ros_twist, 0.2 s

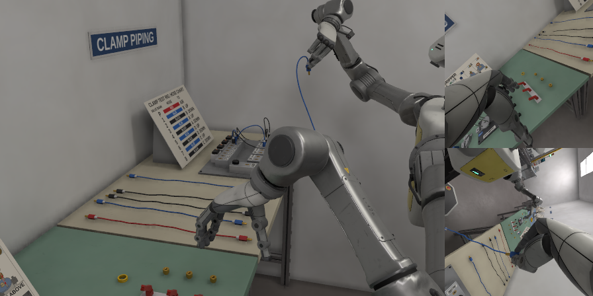R 486 -230 1290, 54 25 -81, -41 91 1, 0, tips 17 38 134, 18 61 135, 7 49 67, -11 47 60. L 403 530 1051, 0 0 -100, -100 0 0, 104, tips 9 10 133, 25 -112 135, 7 -113 135, -11 -113 131. Base. Camera 120 1146 1469, 43 -85 -32, -89 -45 -1

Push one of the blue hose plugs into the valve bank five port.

right_twist: {linear: {x: 0.007, y: -0.119, z: -0.134}, angular: {x: 0.03, y: -0.04, z: -0.35}}
right_gripper: {position: 0.000}
right_thumb: {thumb_x: -0.002, thumb_y: -0.010, thumb_z: 0.005}
right_index: {index_x: -0.002, index_y: 0.007, index_z: 0.007}
right_middle: {middle_x: 0.000, middle_y: 0.000, middle_z: 0.000}
right_ring: {ring_x: 0.000, ring_y: 0.000, ring_z: 0.000}
left_twist: {linear: {x: -0.001, y: -0.003, z: 0.002}, angular: {x: 0.00, y: 0.00, z: 0.00}}
left_gripper: {position: 0.104}
left_thumb: {thumb_x: 0.000, thumb_y: 0.000, thumb_z: 0.000}
left_index: {index_x: 0.000, index_y: 0.000, index_z: 0.000}
left_middle: {middle_x: 0.000, middle_y: 0.000, middle_z: 0.000}
left_ring: {ring_x: 0.000, ring_y: 0.000, ring_z: 0.000}
cmd_vel: {linear: {x: 0.000, y: 0.000}, angular: {z: 0.00}}
